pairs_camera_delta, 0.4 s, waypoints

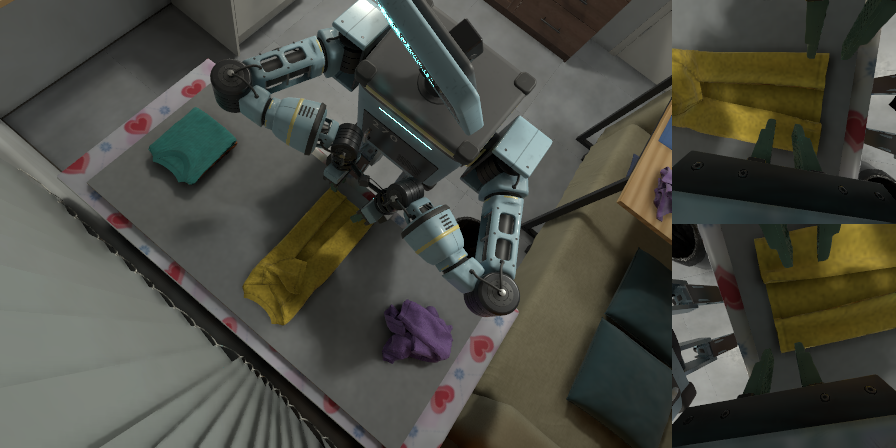R 7 -123 1095, -10 39 91, -60 71 -37, 30. L 65 -25 1068, -51 24 83, 64 -53 55, 24. Base. Camera 1086, 16 -29 -95

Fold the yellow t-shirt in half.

R: position x=+0 y=+0 z=+0 | L: position x=+49 y=-12 z=+15 rotation rx=+5.2 ry=+11.5 rz=-10.8
